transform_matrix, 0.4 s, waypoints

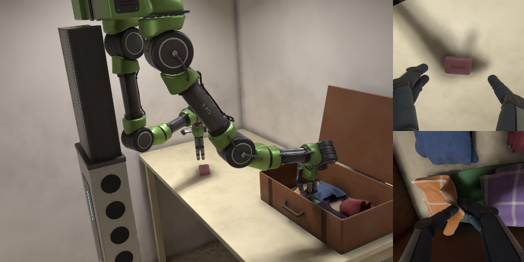R 597 -171 71, 0 18 -98, -1 -98 -18, 0, tips 0 -8 144, 12 5 146, -12 5 146. L 427 401 112, 0 0 -100, 40 92 0, 112, tips 0 65 145, 12 -64 147, -12 -64 147. Base. Camera -308 -1254 815, 38 87 -31, 90 -43 -9
right matrix: 1.000 -0.009 0.004 0.597 -0.010 -0.984 0.179 -0.171 0.002 -0.179 -0.984 0.071; gripper: 0.000; thumb: 0.000 -0.008 0.144; index: 0.012 0.005 0.146; middle: -0.012 0.005 0.146
left matrix: -0.918 0.397 -0.001 0.427 0.397 0.918 0.000 0.401 0.001 -0.001 -1.000 0.112; gripper: 0.112; thumb: 0.000 0.065 0.145; index: 0.012 -0.064 0.147; middle: -0.012 -0.064 0.147
base: 0.000 0.000 0.000

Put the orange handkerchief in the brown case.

right matrix: 1.000 -0.010 0.002 0.597 -0.010 -0.979 0.202 -0.186 0.000 -0.202 -0.979 0.061; thumb: 0.000 0.008 0.137; index: 0.012 -0.007 0.140; middle: -0.012 -0.007 0.141
left matrix: -0.918 0.397 -0.001 0.427 0.397 0.918 -0.001 0.401 0.001 -0.001 -1.000 0.111; index: 0.012 -0.064 0.146; middle: -0.012 -0.064 0.146
